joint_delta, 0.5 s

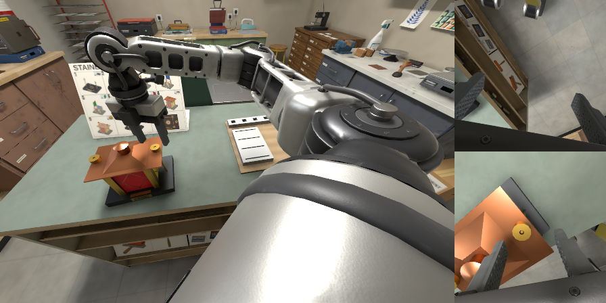R joints 86 45 -76 104 -90 102 120, 438 -190 180, 0 0 -100, -88 -47 0, 60. L joints 136 49 -94 135 -47 91 -95, 237 149 300, 0 0 -100, 0 100 0, 110. Torso joints 467. Base. Head -53 47. Camera 88 -64 461, 41 -55 -73, -80 -60 0

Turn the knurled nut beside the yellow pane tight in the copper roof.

R615565483632629524591500 L501500500499501501499500 B500500500 E500500
